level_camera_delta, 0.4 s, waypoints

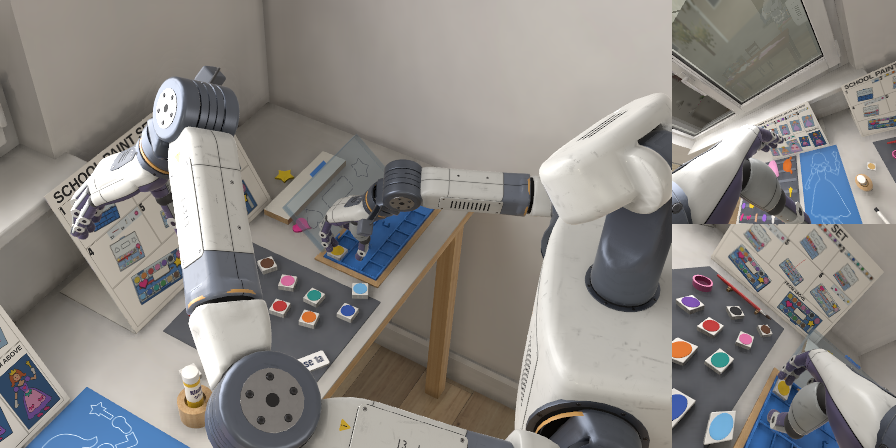R 6 1266 1251, 0 100 0, -86 0 50, 44, tips 15 18 124, 24 78 126, 6 77 126, -10 40 66, -21 39 59. L -252 793 829, 0 100 0, 98 0 -21, 96, tips 15 12 123, 21 -106 124, 4 -106 125, -13 -107 122, -28 -104 102. Base. Camera 1310, -1 69 72, 100 1 0

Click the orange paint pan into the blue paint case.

R436498364500478499498t500500500i500498500m500498499r500500500l500500500 L501499499500500500500 B500500500
